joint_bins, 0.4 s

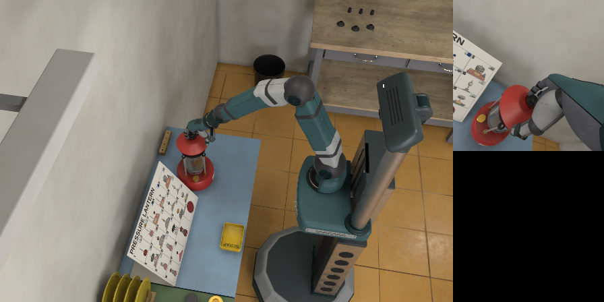R joints 16 21 117 5 0, 580 -130 324, 0 0 -100, 96 -27 0, 49, tips 15 4 124, 16 92 125, 6 44 74. Torso joints 785. Base. Camera 281 920 1763, 10 -57 -81, -99 -16 0

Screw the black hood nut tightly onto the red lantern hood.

134 128 127 129 128 135 128 128 128 128 127 128 128 128 128 128 128 128 128
